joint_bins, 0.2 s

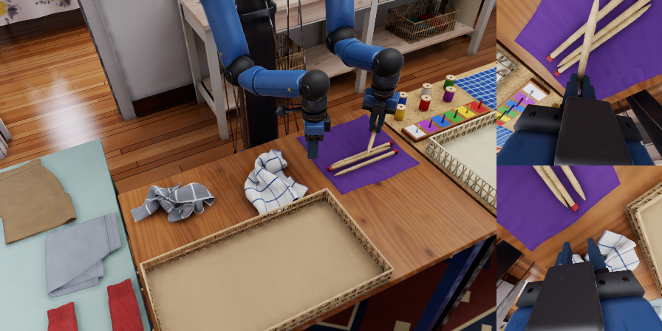R joints -17 12 99 0 -112 -46, 471 -89 90, 1 1 -100, 90 -44 0, 33. L joints -11 9 102 0 -112 -36, 465 141 83, 1 0 -100, -73 -68 0, 11. Torso joints 705. Base. Camera 1200 -554 872, -67 24 -70, 40 91 -7

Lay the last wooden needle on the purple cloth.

129 132 122 128 130 118 88 124 132 122 128 130 106 20 128 128 128 128
